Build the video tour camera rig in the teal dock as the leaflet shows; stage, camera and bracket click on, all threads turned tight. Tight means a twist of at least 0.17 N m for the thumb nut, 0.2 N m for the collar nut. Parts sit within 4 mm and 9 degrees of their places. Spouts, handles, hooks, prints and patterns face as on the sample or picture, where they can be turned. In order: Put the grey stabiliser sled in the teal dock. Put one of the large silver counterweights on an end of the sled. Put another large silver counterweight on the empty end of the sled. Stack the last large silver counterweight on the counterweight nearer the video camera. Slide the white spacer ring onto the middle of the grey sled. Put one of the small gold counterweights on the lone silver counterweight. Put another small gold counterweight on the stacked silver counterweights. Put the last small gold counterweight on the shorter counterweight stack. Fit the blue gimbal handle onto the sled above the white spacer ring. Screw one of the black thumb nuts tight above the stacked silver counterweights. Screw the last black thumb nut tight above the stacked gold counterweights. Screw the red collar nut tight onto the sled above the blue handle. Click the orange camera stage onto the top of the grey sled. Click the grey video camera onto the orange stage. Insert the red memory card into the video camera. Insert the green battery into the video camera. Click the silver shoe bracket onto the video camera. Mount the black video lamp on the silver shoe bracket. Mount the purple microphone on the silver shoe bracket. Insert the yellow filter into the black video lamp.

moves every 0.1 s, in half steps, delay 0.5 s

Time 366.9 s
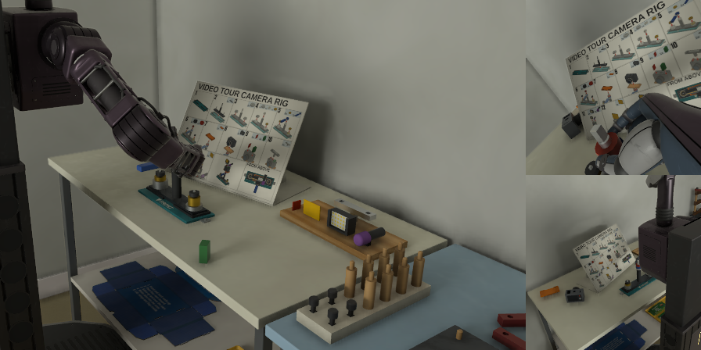C520 R441624625434534567571501570014t511521604i513557606m505538553r491536547l481535542e437581523

hold
hold
hold
Rt506526491i504473488
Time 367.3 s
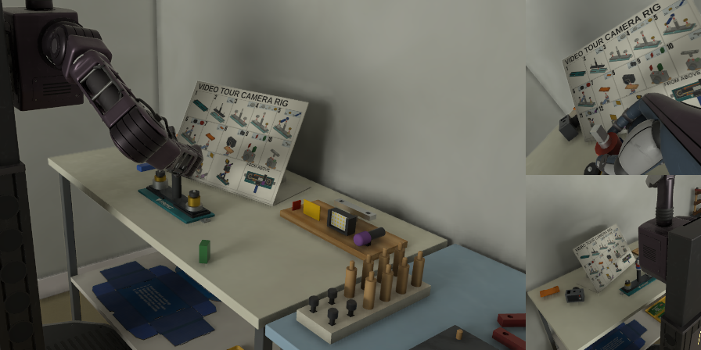C520 R441624625437534570575501567014t511521604i513557606m505538553r491536547l481535542e436581522

Rt502509498i501490497e489510497
Rt500499500i500501500
Rt500497500i501503500
R500500504t500495500i501504500
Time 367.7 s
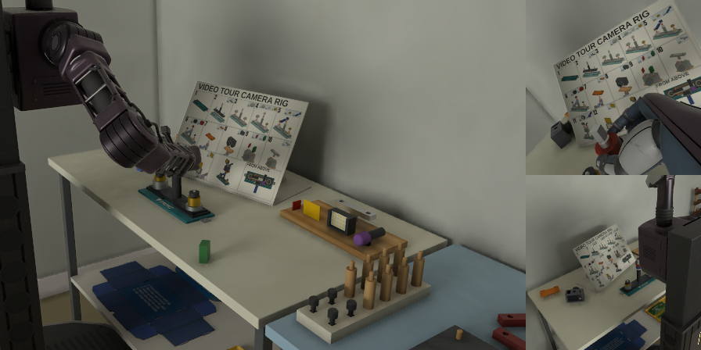C520 R441625625442534574579501561014t511521604i513557606m505538553r491536547l481535542e432583520

Rt501491500i500508499m500499504r500498502l500499503
Ri499506500m500499506r501498503
Rt501496501i499503500m500499506r500499505l501498505
Rt501500501m500500505r500499504l500499502
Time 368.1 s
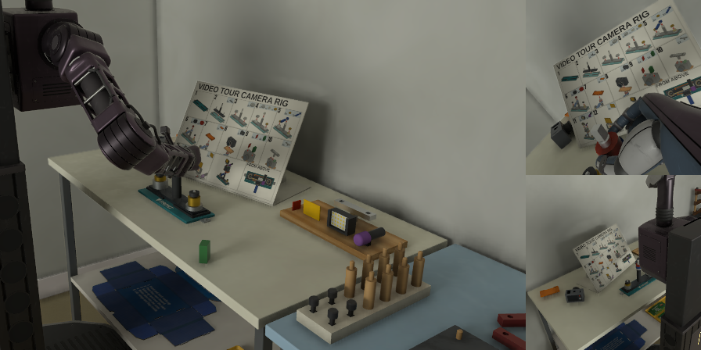C520 R441624625442534574579501561017t511520604i513560606m505538553r491536547l481535542e431584520

Rm500500504l501498503
Rr500500502l501499502
Rr500500502
Rl500500501
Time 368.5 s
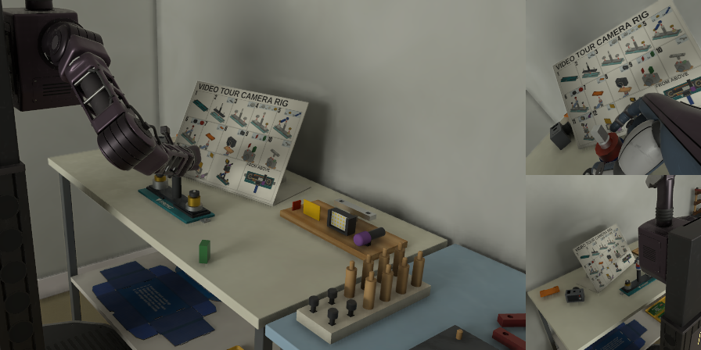C520 R441624625443534575580501560028t512512604i513567605m505537558r492534549l481534545e430584520

Rr500500502l500500501e492504498
hold
hold
R498500501
hold
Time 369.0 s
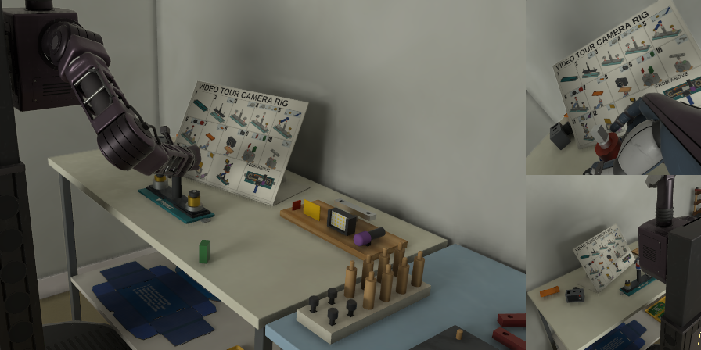C520 R441624625443534575580501560027t512512605i513566606m505536562r492534554l482532549e430584520

hold
R510486489t500499500i500501500
R519476477t500497500i500503500
R525468468e489472478
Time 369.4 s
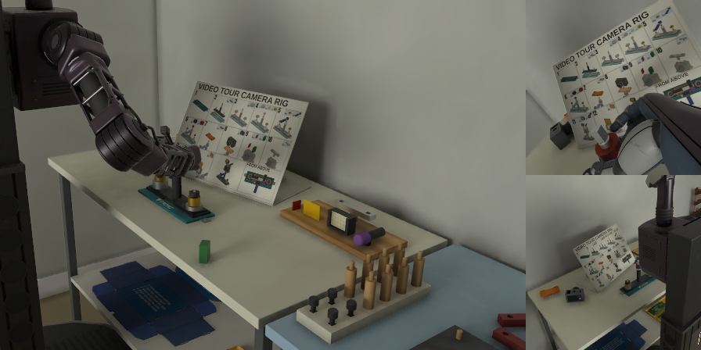C520 R441624625443534575580501560027t512512605i513566606m505536562r492534555l482532550e429585520

R524472469e482480478
R515482482e487488487
R506492494
hold
hold
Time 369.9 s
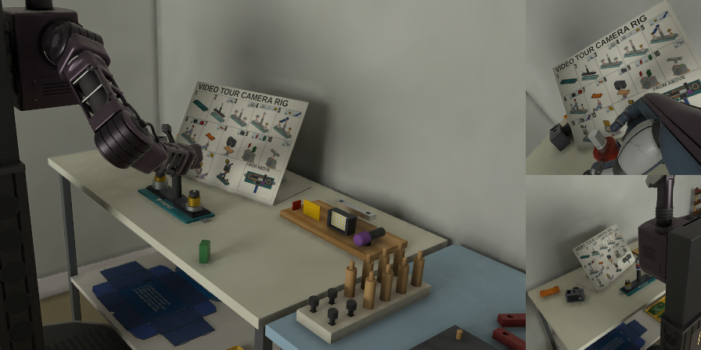C520 R443622623443534575580501560028t512512605i513567606m505536562r492534555l482532550e429582518

hold
hold
hold
R501502502
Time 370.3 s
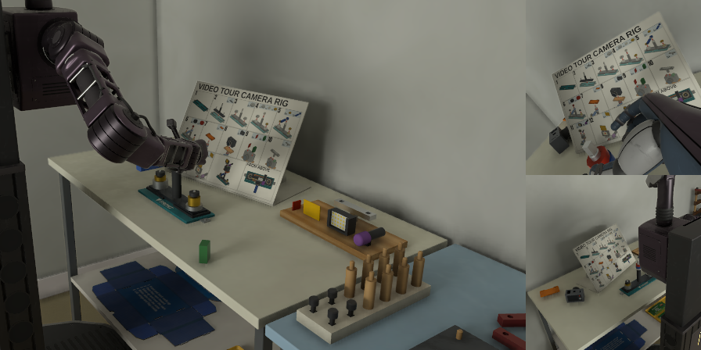C520 R446618618443534575580501560031t512510605i513569606m505536562r492534555l482532550e427579516

hold
hold
R499500503
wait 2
Rt500499500i500501500m500500501
Rt500495501i501506501m499501510
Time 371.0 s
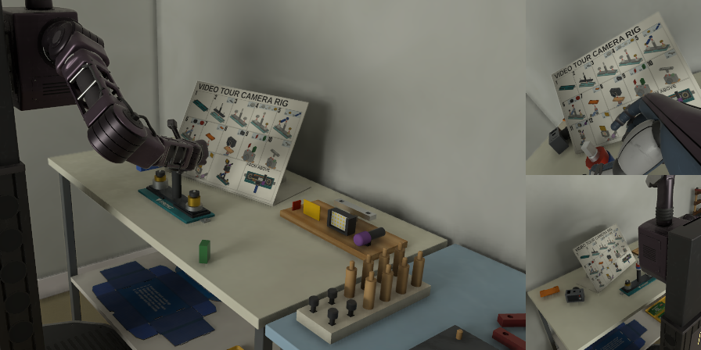C520 R446618618443534575580501560031t512510605i513569606m505536562r492534555l482532550e427579516

Rt500488500i504513500m499512528
Rt500483499i505517499m499537540
Rt500485498i505513498m501549532
Ri504508498m501541515
Rm501523502
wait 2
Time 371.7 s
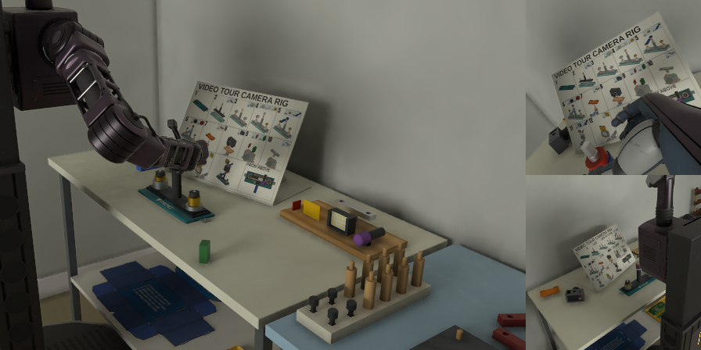C520 R446618618443534575580501560045t512502605i515578606m504540581r492534555l482532550e427579516

R500492504498498497500t500503501i501500500m500498500
R501484506494496494500t500510502i500497501m500494500r500500499l500501499
R502482508491496493500t500505501i500499500m500498500r500500499l500501500
R502486511491496493500t501517503i500492501m500491500r500500498l500501499
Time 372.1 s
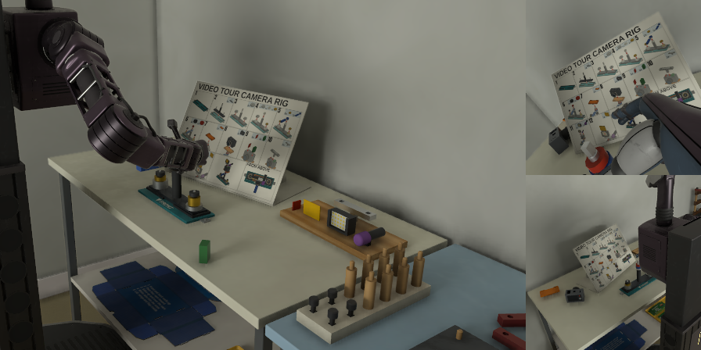C520 R446618618443534575580501560081t512490603i519586605m505587606r492534555l482532550e427579516

R502490511491496493500t500500499i500500499m500497500r500500501l500500501e520478502
R502490511493496492500t500501499i500502498m500496499
R502492511493496492500i500506498m500499500
R501492509491494493500t500501499i500499498m500496500
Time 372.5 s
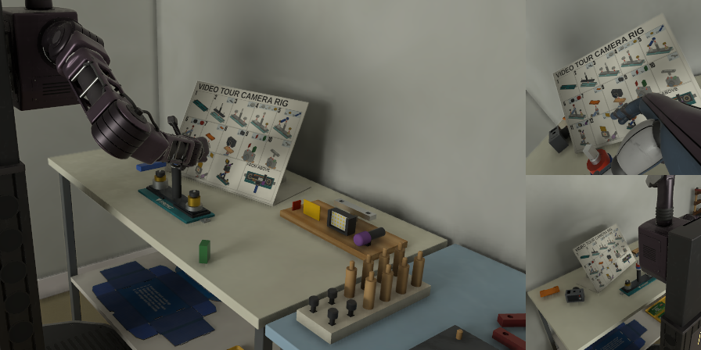C520 R446617619443537573579500562077t512495605i520583606m505585605r492534555l482533549e429577516

R503492510491494493500t500508501i500503499m500495500r500500499
R503492510491496493500t500504500i501504498r500500499
R502494511493496492500i501501499m500497500r501500500
R501494509493496492500t500502499i500493499m500496500r500500501
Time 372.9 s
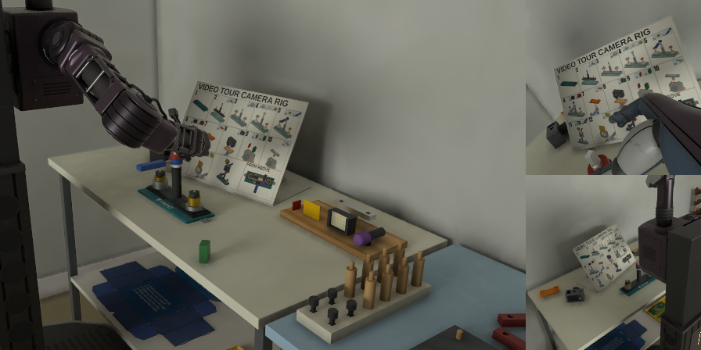C520 R447615620443543569577500564067t513500605i519578607m505581605r492534555l482533550e434572517

R502494511490494492500t500503500i499500500m500497500
R502494511490494492500t501514499i499496500m500492499r500500498l501500498
R502492511493496492500t500504500i500496500m500496500r500500499l501500500
R501492509493496492500t500504500i501490499m500495500r499500500
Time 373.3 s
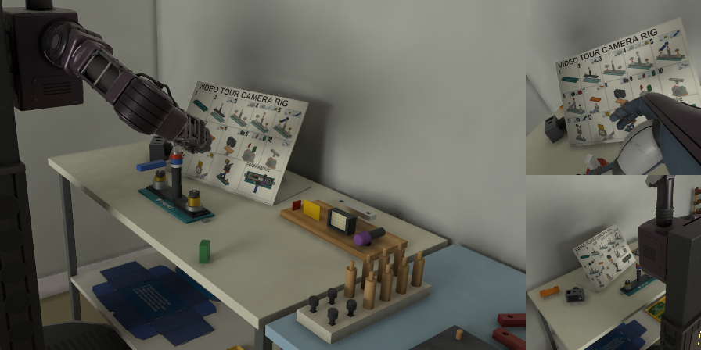C520 R447614621442550565575501566061t513505605i520581606m505576605r492534555l482533550e440566519

R499492510493494492500t499500500i501500500m500499500r500500501l500500501
R502492511491494493500t500511499i500499500m500495499r500500499l500500499
R500494512491496493500t500503500i500495500m500496500r500500501l500500501
R502494511492496491500t500503501i500489500m500496501
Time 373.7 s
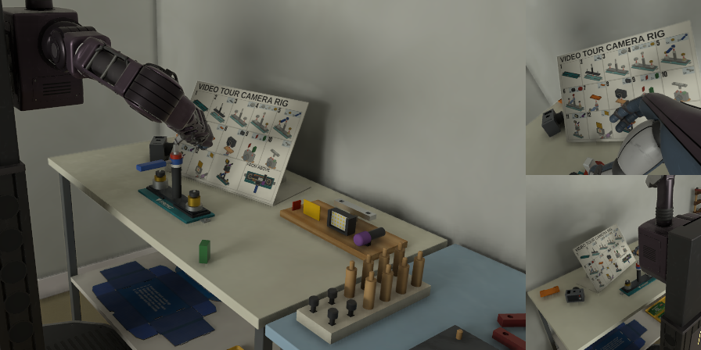C520 R448613623443556560572500569049t513512604i519577606m505570605r492534555l482533549e444561521

R500494512492496491500t500499501i500490500m500496501r500500501l500500501
R499492510493496492500t500508499i500499500m500496500r500500499l500500499
R499492510493496492500t500503500i500495500m500496500r500500499l500500499
R501494509492496491500t500508498i500495499m500496499
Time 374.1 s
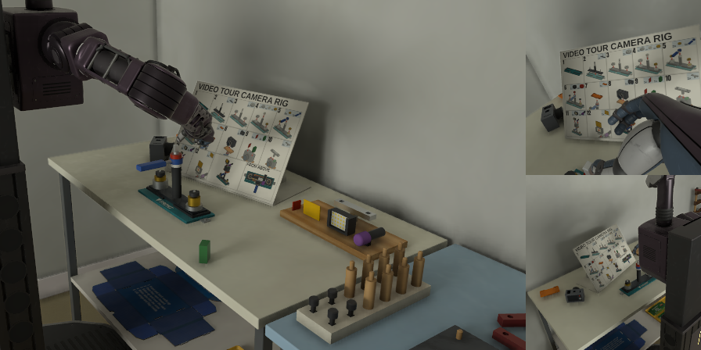C520 R449611624444562555570500571040t513517604i520572606m505566604r492534555l482533549e446560523

R502494511492494491500t501516495i499488497m500491497r500500498l500500498
R502494511493494492500t500503500i500495500m500495500r500500501l500500501
R499494510493496492500r500500501
R501494509493496492500t499495503i500499502m500499502
